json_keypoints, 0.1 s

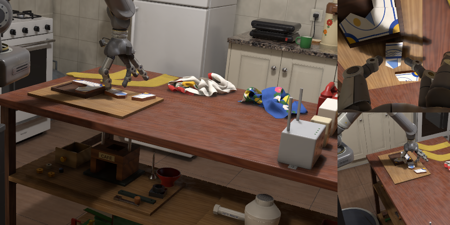R 558 -255 63, 1 0 -100, 85 -53 1, 58, tips 0 -42 176, 30 125 157, 0 40 178, -30 125 157. Camera -1313 -793 560, 94 16 -30, 20 -98 8
{"arm": {"points": [557.0, -255.6, 182.5, 524.9, -234.5, 62.3, 590.9, -276.2, 62.8], "thumb": [0.0, -41.7, 175.6], "index": [30.3, 124.5, 157.1], "middle": [0.0, 39.6, 178.1], "ring": [-30.3, 124.5, 157.1]}}

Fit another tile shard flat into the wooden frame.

{"arm": {"points": [556.6, -255.7, 180.4, 524.6, -235.2, 60.0, 590.9, -277.0, 60.8], "thumb": [0.0, -41.9, 175.6], "index": [30.3, 124.6, 157.1], "middle": [0.0, 39.7, 178.0], "ring": [-30.3, 124.6, 157.1]}}
